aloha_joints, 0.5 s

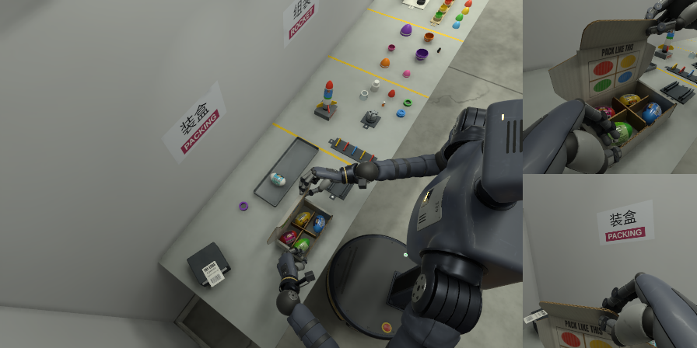R joints -9 19 -30 123 -7 -25 63, 457 -15 1015, 44 72 -54, 86 -18 47, 0, tips 18 41 123, 24 55 126, 7 54 126, -10 43 56, -22 42 51. L joints 2 49 -28 101 93 -48 -13, 390 168 881, -33 -56 -76, -86 52 -1, 8, tips 15 -35 124, 24 -59 125, 6 -57 125, -10 -41 66, -22 -39 59. Torso joints 811. Camera 328 412 2030, 26 -38 -89, -90 -42 -9
[0.042, 0.858, -0.494, 1.771, 1.623, -0.832, -0.235, 0.08, 0.015, -0.035, 0.124, 0.024, -0.059, 0.125, 0.006, -0.057, 0.125, -0.010, -0.041, 0.066, -0.022, -0.039, 0.059, -0.161, 0.328, -0.519, 2.153, -0.124, -0.439, 1.104, 0.00, 0.018, 0.041, 0.123, 0.024, 0.055, 0.126, 0.007, 0.054, 0.126, -0.010, 0.043, 0.056, -0.022, 0.042, 0.051, 0.811]

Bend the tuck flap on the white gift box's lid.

[0.045, 0.852, -0.499, 1.760, 1.618, -0.834, -0.238, 0.12, 0.015, -0.035, 0.124, 0.024, -0.059, 0.125, 0.006, -0.066, 0.129, -0.010, -0.041, 0.066, -0.022, -0.039, 0.059, -0.156, 0.329, -0.521, 2.154, -0.119, -0.451, 1.104, 0.00, 0.019, 0.054, 0.118, 0.023, 0.050, 0.125, 0.006, 0.045, 0.122, -0.010, 0.042, 0.056, -0.021, 0.042, 0.051, 0.811]
